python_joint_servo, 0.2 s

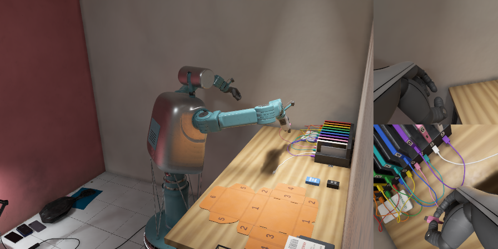R joints 123 43 -109 95 -98 52 5, 696 -181 138, 71 60 -37, -7 -46 -88, 2, tips 18 34 106, 18 58 108, 7 45 66. L joints 128 39 -85 130 -116 102 -32, 536 126 249, 47 -40 -79, -64 -76 0, 6, tips 18 -32 107, 18 -62 108, 6 -43 74. Torso joints 155. Base. Camera -481 -1618 804, 32 89 -34, 93 -35 -5
right.servo_j([2.155, 0.755, -1.910, 1.657, -1.707, 0.913, 0.093])
right.gripper.move(0.002)
right.move_thumb(0.018, 0.034, 0.106)
right.move_index(0.018, 0.058, 0.108)
right.move_middle(0.007, 0.045, 0.066)
left.servo_j([2.229, 0.683, -1.483, 2.272, -2.028, 1.784, -0.557])
left.gripper.move(0.006)
left.move_thumb(0.018, -0.032, 0.107)
left.move_index(0.018, -0.062, 0.108)
left.move_middle(0.006, -0.043, 0.074)
torso.move(0.155)
base.move(0.000, 0.000, 0.000)

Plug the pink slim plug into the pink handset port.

right.servo_j([2.159, 0.847, -1.926, 1.784, -1.876, 0.868, 0.469])
right.gripper.move(0.000)
right.move_thumb(0.018, 0.038, 0.105)
right.move_index(0.019, 0.054, 0.106)
right.move_middle(0.007, 0.045, 0.065)
left.servo_j([2.230, 0.683, -1.483, 2.273, -2.027, 1.785, -0.556])
left.gripper.move(0.005)
left.move_thumb(0.018, -0.032, 0.106)
left.move_middle(0.006, -0.044, 0.075)
